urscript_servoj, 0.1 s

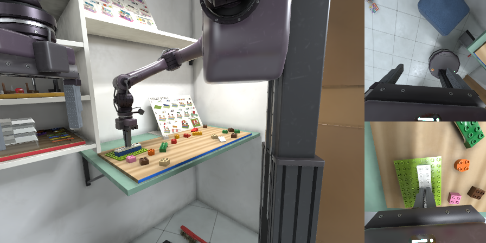R joints 82 34 -107 81 -67 -3 74, 514 -189 66, 0 0 -100, -89 46 0, 5. L joints -9 114 6 130 -71 16 135, 345 352 260, 0 0 -100, 0 -100 0, 110. Torso joints 804. Base. Camera 100 560 308, 19 -97 -17, -98 -19 -4
servoj([1.4266, 0.5941, -1.8758, 1.4053, -1.1651, -0.0537, 1.2925]) # right
rq_move(243) # right
servoj([-0.1565, 1.9954, 0.0965, 2.2633, -1.2388, 0.2733, 2.3637]) # left
rq_move(0) # left
set_torso([0.804])
set_base([0.000, 0.000, 0.0000])

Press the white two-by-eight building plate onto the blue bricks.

servoj([1.3864, 0.5656, -1.8906, 1.3477, -1.1272, -0.0545, 1.2665]) # right
rq_move(237) # right
servoj([-0.1876, 2.0098, 0.1191, 2.2496, -1.2285, 0.2814, 2.3660]) # left
set_torso([0.803])
set_base([0.000, 0.000, -0.0004])
